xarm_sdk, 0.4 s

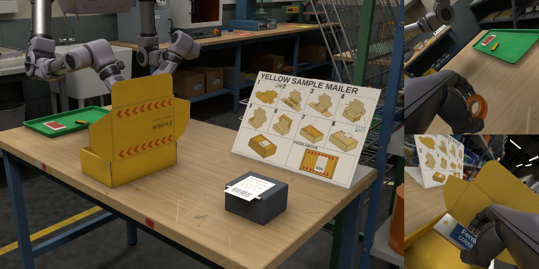R 565 -228 963, 3 1 -100, 97 23 3, 40, tips 16 18 124, 23 72 125, 5 72 125, -13 72 122, -32 67 110. L 294 98 932, -1 13 -99, 10 99 13, 46, tips 15 -13 124, 23 -74 125, 5 -74 126, -12 -66 121, -32 -67 110. Base. Camera 1595 -896 1342, -69 64 -33, 68 73 0
right.set_servo_cartesian([564.9, -227.8, 962.7, 178.4, -0.2, 103.6])
right.set_gripper_position(351)
right.move_thumb(15.7, 17.7, 124.2)
right.move_index(22.8, 72.5, 125.3)
right.move_middle(5.0, 72.2, 125.4)
right.move_ring(-13.0, 71.8, 121.9)
right.move_little(-32.3, 67.3, 109.7)
left.set_servo_cartesian([294.3, 98.2, 932.4, 172.5, -1.1, 174.5])
left.set_gripper_position(409)
left.move_thumb(15.0, -12.7, 124.3)
left.move_index(22.9, -74.1, 125.3)
left.move_middle(5.0, -73.8, 125.6)
left.move_ring(-12.4, -65.7, 121.5)
left.move_little(-32.2, -66.9, 109.7)
base.move(0.0, 0.0, 0.0)

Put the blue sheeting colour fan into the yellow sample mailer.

right.set_servo_cartesian([556.7, -241.6, 888.2, 178.4, -0.2, 102.6])
right.set_gripper_position(223)
right.move_thumb(17.3, 40.6, 119.3)
right.move_index(21.7, 61.1, 123.0)
right.move_middle(5.0, 65.4, 123.9)
right.move_ring(-12.8, 67.5, 121.6)
right.move_little(-32.7, 67.0, 109.7)
left.set_servo_cartesian([293.7, 98.2, 932.3, 172.5, -1.1, 174.5])
left.set_gripper_position(279)
left.move_thumb(16.7, -35.7, 120.5)
left.move_index(21.9, -61.5, 122.9)
left.move_middle(5.0, -63.0, 122.6)
left.move_ring(-12.8, -65.6, 121.5)
left.move_little(-31.8, -66.8, 109.7)
